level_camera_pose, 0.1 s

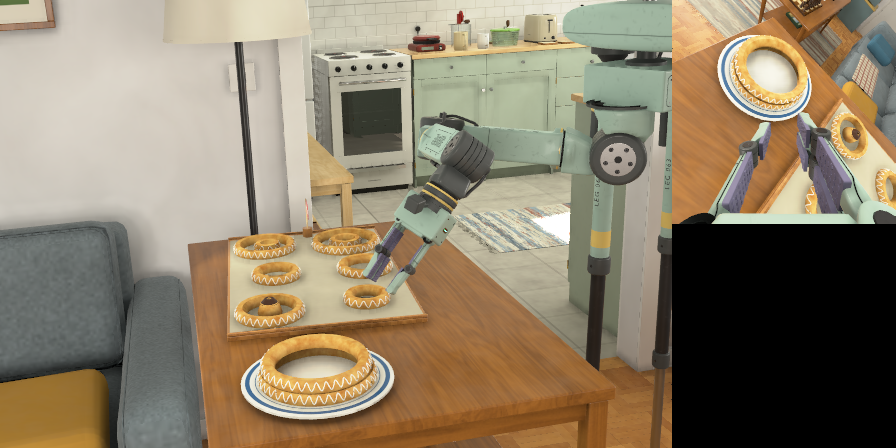R 59 483 1262, -60 76 -23, -71 -38 59, 33. Base. Camera 614, -1 29 96, 100 5 0
R515621565440576477429462559033 B500500500

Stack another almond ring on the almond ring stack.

R516620580437576483436461566033
